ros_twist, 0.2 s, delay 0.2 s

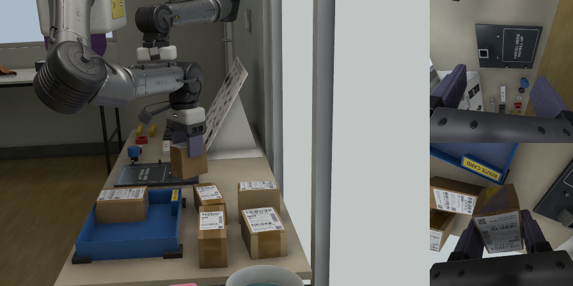R 268 -283 140, 0 0 -100, -57 82 0, 54. L 198 -139 268, 0 -3 -100, -99 15 0, 94. Base. Camera 319 -1421 496, 1 96 -29, 100 -3 -5

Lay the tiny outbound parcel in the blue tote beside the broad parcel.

right_twist: {linear: {x: -0.059, y: -0.044, z: -0.001}, angular: {x: 0.00, y: 0.00, z: 0.73}}
right_gripper: {position: 0.050}
left_twist: {linear: {x: 0.000, y: 0.000, z: 0.000}, angular: {x: 0.00, y: 0.00, z: 0.00}}
left_gripper: {position: 0.094}
cmd_vel: {linear: {x: 0.000, y: 0.000}, angular: {z: 0.00}}
